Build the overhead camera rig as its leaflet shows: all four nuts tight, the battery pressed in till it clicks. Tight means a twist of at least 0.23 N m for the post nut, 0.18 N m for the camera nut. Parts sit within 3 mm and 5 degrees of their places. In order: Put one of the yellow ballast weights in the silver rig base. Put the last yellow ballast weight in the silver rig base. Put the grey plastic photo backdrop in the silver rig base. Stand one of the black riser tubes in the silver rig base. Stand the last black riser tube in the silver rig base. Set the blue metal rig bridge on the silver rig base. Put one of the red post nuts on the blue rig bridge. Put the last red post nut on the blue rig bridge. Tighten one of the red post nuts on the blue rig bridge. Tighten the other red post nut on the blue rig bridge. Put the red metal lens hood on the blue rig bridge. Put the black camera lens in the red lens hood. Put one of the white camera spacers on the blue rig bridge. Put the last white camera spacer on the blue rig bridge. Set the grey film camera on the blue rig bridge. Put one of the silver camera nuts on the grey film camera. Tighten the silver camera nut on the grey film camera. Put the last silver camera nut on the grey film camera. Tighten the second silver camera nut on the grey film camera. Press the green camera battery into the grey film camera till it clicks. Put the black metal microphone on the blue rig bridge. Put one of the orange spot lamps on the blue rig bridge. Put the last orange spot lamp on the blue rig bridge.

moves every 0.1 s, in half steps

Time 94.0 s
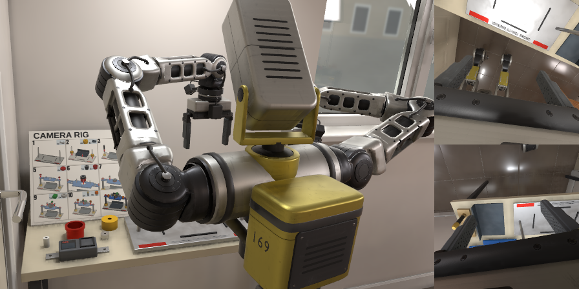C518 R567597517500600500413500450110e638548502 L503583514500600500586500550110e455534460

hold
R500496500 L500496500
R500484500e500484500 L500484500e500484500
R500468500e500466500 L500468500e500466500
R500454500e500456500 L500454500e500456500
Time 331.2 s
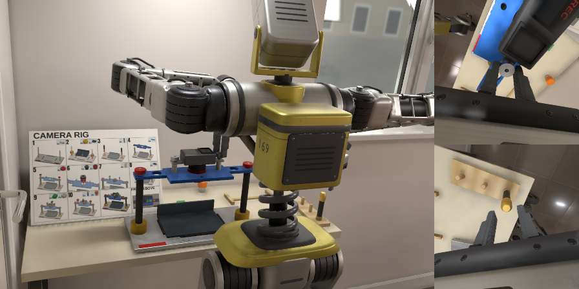C518 R606630569500600500577500437036e663549533 L514601549500600500444500583025e446542523

L498500500500596500500
L498500500500596500495
L498500500500590500500
L498500502500556500500
L498500502500512500515
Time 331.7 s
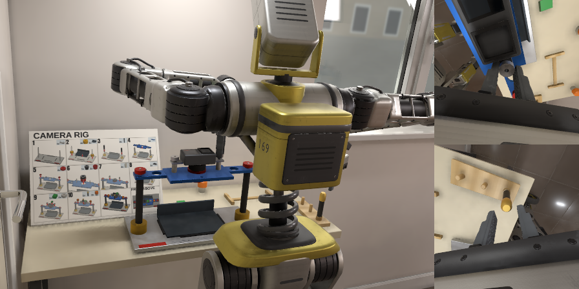C518 R606630569500600500577500437036e663549533 L514601549500600500519500598025e446542523

L498500502500462500503
L500500500500422500500
L500500498500406500500
L500500500500404500500
L500500500500404500500e502490500
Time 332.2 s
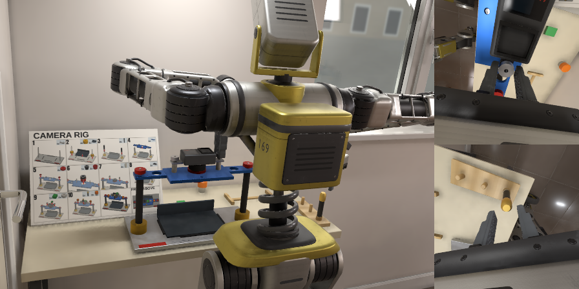C518 R606630569500600500577500437036e663549533 L513601549500600500455500590028e446542523

L500500500500410500500
L502500500500444500500
L500500500500488500493
L500500500500538500500
L500500500500578500500
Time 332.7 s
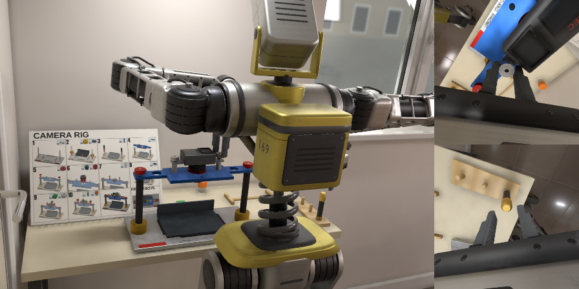C518 R606630569500600500577500437036e663549533 L514601549500600500431500572025e446541523

L500500500500594500500
L500500500500596500495
L498500500500596500500
L498500500500590500500
L498500502500554500500
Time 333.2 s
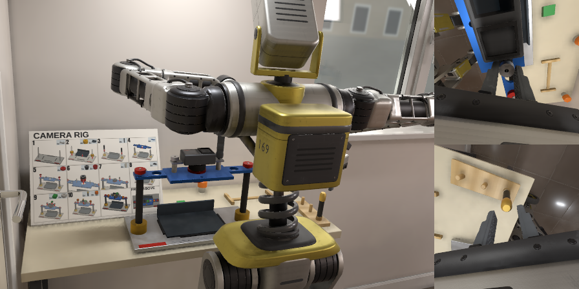C518 R606630569500600500577500437036e663549533 L514601549500600500512500599025e446543523

L498500502500512500515
L498500502500462500503
L500500498500422500500e500492500
L502500498502406500500
L500500500500404500500
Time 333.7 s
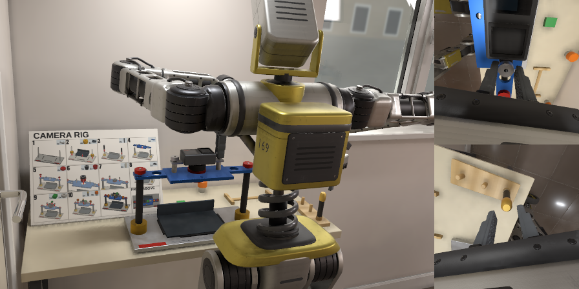C518 R606630569500600500577500437036e663548533 L514601549500600501472499596028e446542523

L500502500498404500500
L500500500500410500500
L500500500500446500500
L500500500500488500493
L500500500500538500500
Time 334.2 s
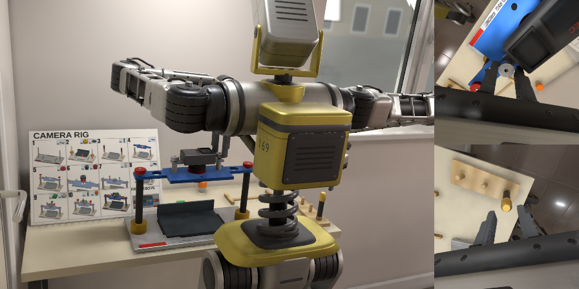C518 R606630569500600500577500437036e663548533 L514601549500600500423500564026e446542523

L500500500500578500500
L498500500500594500500e502494500
L498500500500596500500
L498500500500596500496
L498500500500588500500
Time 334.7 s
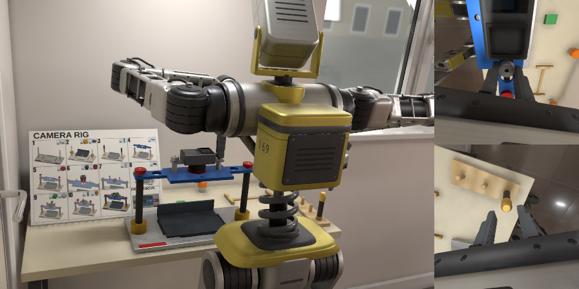C518 R606630569500600500577500437036e663549533 L514601549500600500496500600024e446542523

L498500502500554500500
L498500502500520502500
hold
hold
L498500502500458500515
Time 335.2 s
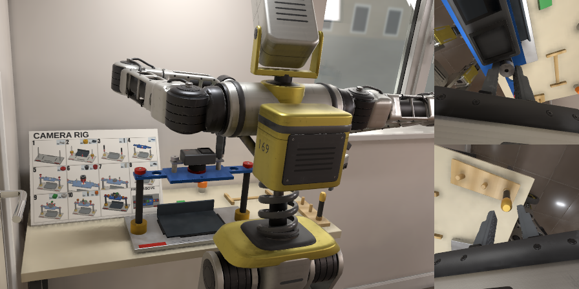C518 R606630569500600500577500437036e663549533 L514601549500600500521500598024e446542523

L498500502500416500504
L500500500500402500500
L500500500500404500500
L500500500500406502500
L500500500500412502500
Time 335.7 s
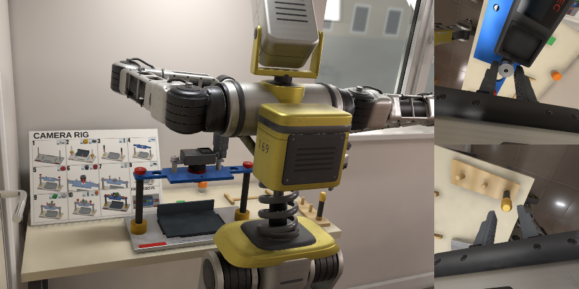C518 R606630569500600500577500437036e663549533 L513601549500600499440500580028e446542523

L500500500502444500500
L500500500502486500493
L500500500500538500500e500496500
L500500500500578500500
L500500500500594500500
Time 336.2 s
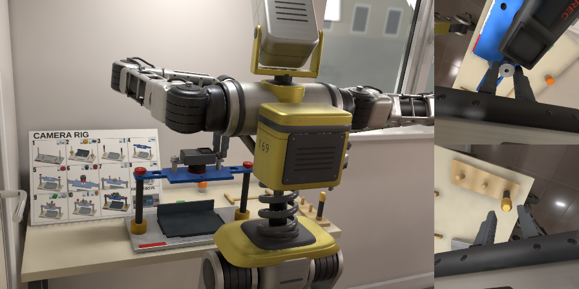C518 R606630569500600500577500437036e663549533 L514601549500600500444500583025e446542523

L500500500500596500495
L500500500500596500500
L498500500500588500500
L498500502500554500500
L498500502500512500514
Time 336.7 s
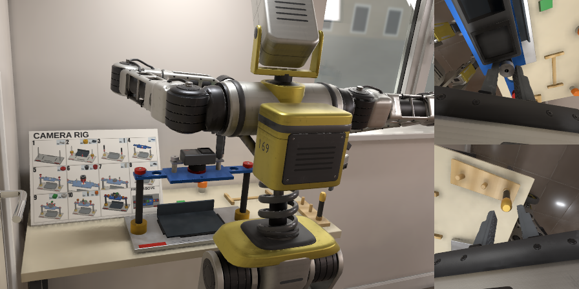C518 R606630569500600500577500437036e663549533 L514601549500600500519500598025e446543523

L500500502500462500503
L500500498498424500500e504492502
L500500498500408500500
L500500500500404500500
L500500500500404500500
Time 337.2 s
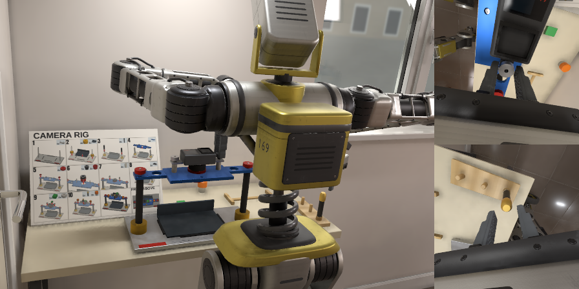C518 R606630569500600500577500437036e663548533 L513601549500600500456500590028e446542523

L500500500500410500500
L500500500500444500500
L500500500500488500493
L500500500500538500500
L500500500500578500500
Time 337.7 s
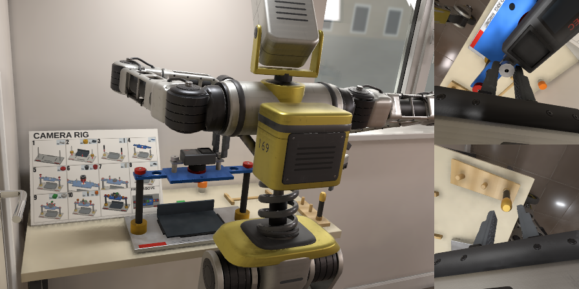C518 R606630569500600500577500437036e663548533 L514601549500600500431500572025e446542523

L500500500500594500500
L500500500500596500500
L500500500500596500495e500498500
L498500500500588500500
L498500502500554500500
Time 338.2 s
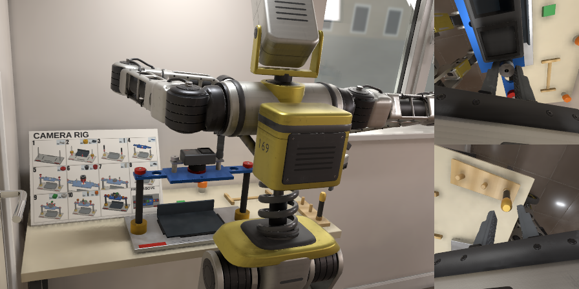C518 R606630569500600500577500437036e663549533 L514601549500600500504500600025e446542523

L498500502500512500515
L500500502500462502503
L500500498500424502500
L500500500502406500500
L500500500500404500500e498490498
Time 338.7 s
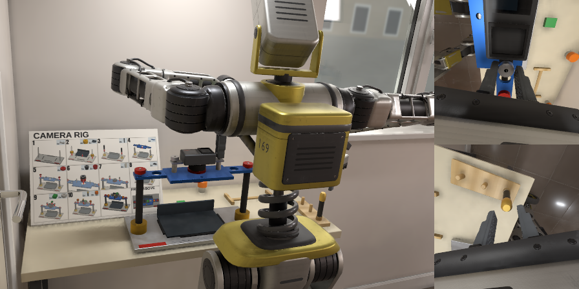C518 R606630569500600500577500437036e663549533 L514601549500600500472500596028e446542523

L500500500500404500500
L500500500500412500500
L500500500500446500500
L500500500500488500493
L502500500500538500500
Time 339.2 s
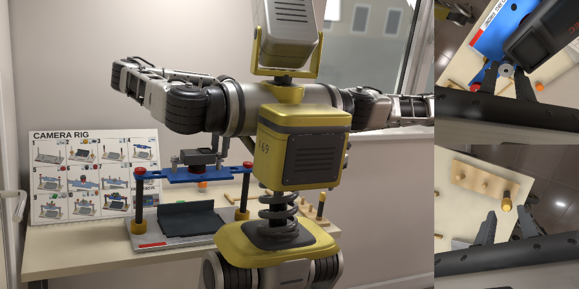C518 R606630569500600500577500437036e663549533 L514602549500600499423500564024e446541523

L500500500500576500500
L500500500500592500500
L500500500500596500496
L500500500500596500500
L500500502500590500500
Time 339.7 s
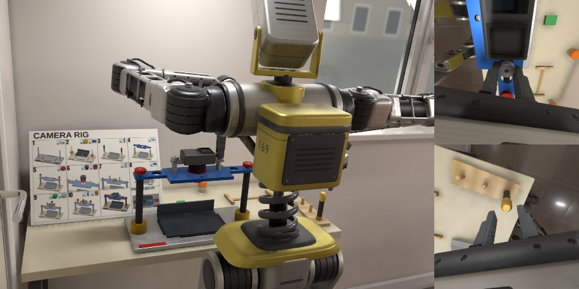C518 R606630569500600500577500437036e663549533 L514602549500600500495500600024e446542523

L500500502500556500500
L500500502500512500514
L500500502500462500504
L500500498500424500500e500494500
L500500498500406500500
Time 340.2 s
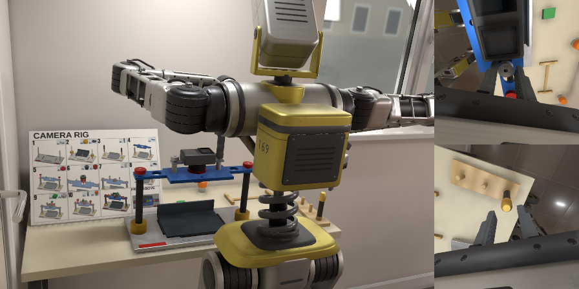C518 R606630569500600500577500437036e663549533 L514601549500600500491500600028e446542523

L500500500500404500500
L500502500500404500500
L500500500500410500500
L500500498500444500500
L500500500500488500493
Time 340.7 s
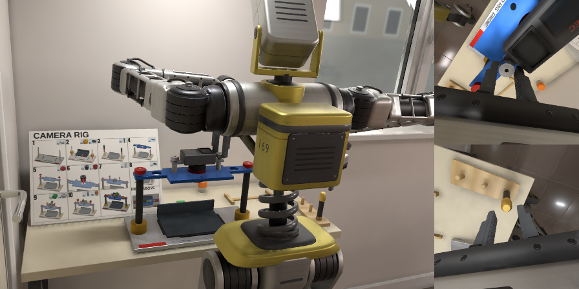C518 R606630569500600500577500437036e663549533 L514602549500600500423500563028e446542523

L500500500500538500500e500496500
L500500500500578500500
L500500500500594500500
L500500500500596500495
L500500500500596500500
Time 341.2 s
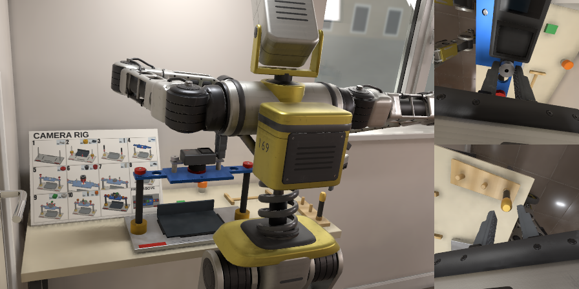C518 R606630569500600500577500437036e663548533 L514602549500600500478500597025e446542523

L498500500500588500500
L498500502500554500500
L498500502500512500514
L500500502500464500503
L500500500500424500500e500494500
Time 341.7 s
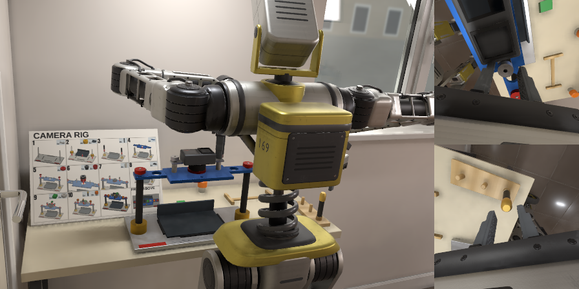C518 R606630569500600500577500437036e663548533 L514602549500600500508500600034e446543523

L500500498500406500500
L500500498500402500500
L500500500500404500500
L500500500500412500500e502490500
L500500500500444500500
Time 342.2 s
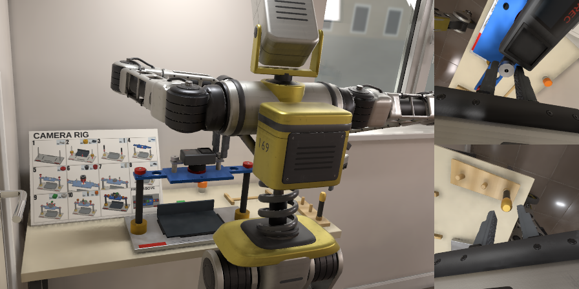C518 R606630569500600500577500437036e663549533 L513602549500600500428500569028e446541523

hold
hold
hold
L500500500500540500493
L500500500500582500500
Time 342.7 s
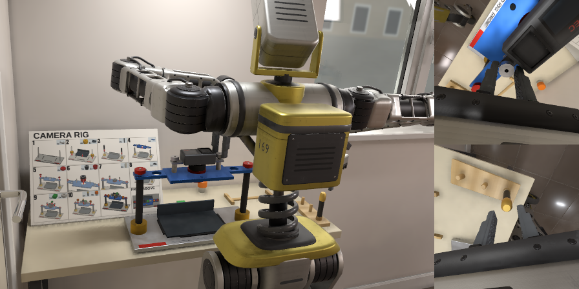C518 R606630569500600500577500437036e663549533 L514602549500600500430500572025e446541523

L500500500500596500500
L500500500500596500500
L500500500500596500495
L500500500500588500500
L498500502500554500500
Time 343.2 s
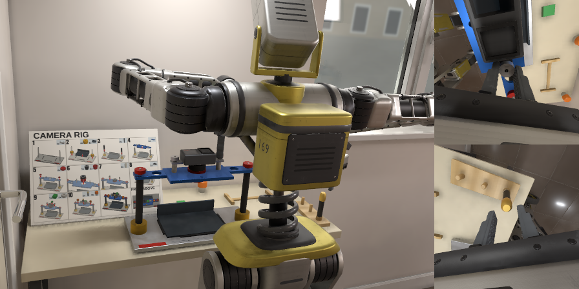C518 R606630569500600500577500437036e663549533 L514602549500600500512500599024e446542523

L498500502500512500515
L498500502500462500504
L498500502500422500500
L500500500500406500500
L502500500500404500500e500492500
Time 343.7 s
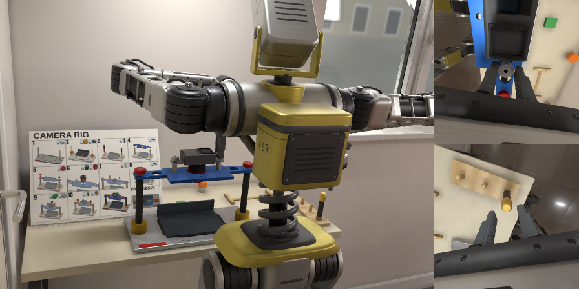C518 R606630569500600500577500437036e663549533 L513602549500600500472500596028e446543523

L502500500500406500500
L500500498500412500500
L500500498500444500500
L500500500500488500493
L500500502500538500500
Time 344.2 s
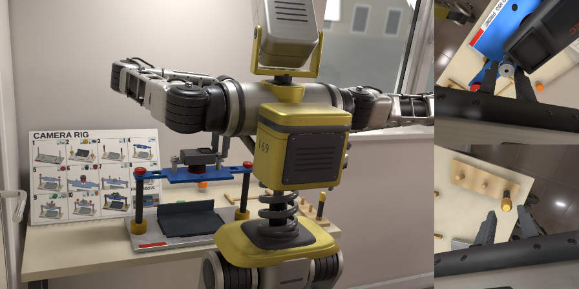C518 R606630569500600500577500437036e663549533 L514602549500600500423500563028e446542523

L500500502500576500500
L500500500500594500500
L500500500500596500494
L500500500500596500500
L500500502500590500500
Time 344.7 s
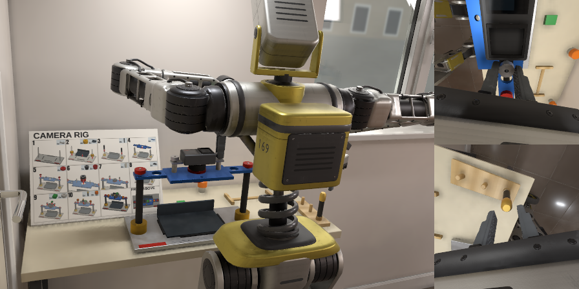C518 R606630569500600500577500437036e663549533 L514602549500600500496500600025e446543523

L500500502500556500500e500496500
L500500502500512500515
L500500502500462500503
L500500500500422500500
L500500498500406500500
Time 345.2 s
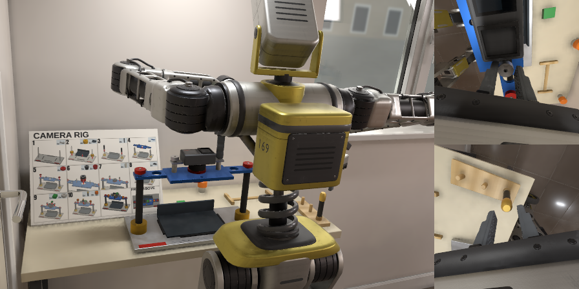C518 R606630569500600500577500437036e663549533 L514602549500600500490500600028e446542523

L500500498500404500500
L500500500500404500500
L500500500500410500500e502490500
L500500500500444500500
L500500500500488500493
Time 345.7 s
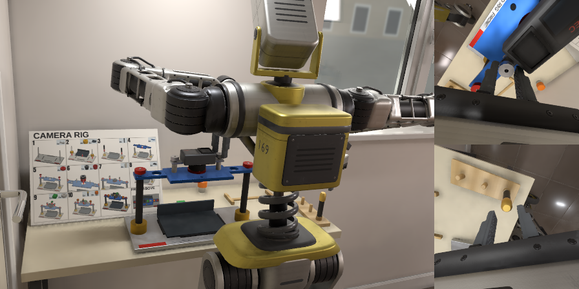C518 R606630569500600500577500437036e663549533 L514602549500600500423500563028e446541523

L500500500500538500500
L500500500500578500500
L500500500500594500500
L500500500500596500495
L500500500500596500500
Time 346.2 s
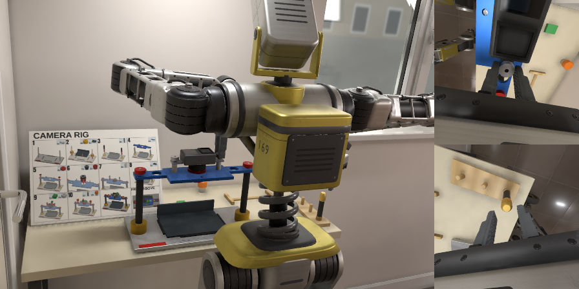C518 R606630569500600500577500437036e663549533 L514602549500600500477500597025e446542523

L500500500500590500500
L500500502500556500500
L498500502500512500514
L500500502500462500503
L500500498500422500500
